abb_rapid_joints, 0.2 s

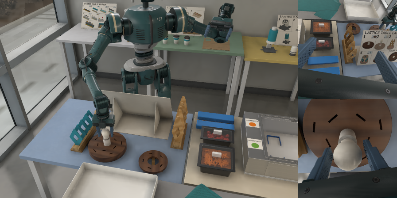R joints 56 39 -61 52 -114 79 -152, 558 -384 107, 0 0 -100, 33 94 0, 57. L joints 21 63 23 123 -79 82 -8, 410 298 521, 61 -61 -51, -71 -70 0, 110. Torso joints 495. Base. Camera 1662 -443 1055, -80 22 -56, 28 96 -2
T_ROB_R: MoveAbsJ [56.4,39.2,-61.2,52.2,-113.9,79.0,-152.1], vmax, fine, tool0;
T_ROB_R: g_MoveTo 57.3;
T_ROB_L: MoveAbsJ [20.6,63.4,23.1,123.0,-78.6,82.1,-8.1], vmax, fine, tool0;
T_ROB_L: g_MoveTo 110.0;
Set_torso [495.0];
Set_base [0.0,0.0,0.0];

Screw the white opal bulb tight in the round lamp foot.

T_ROB_R: g_MoveTo 17.3;
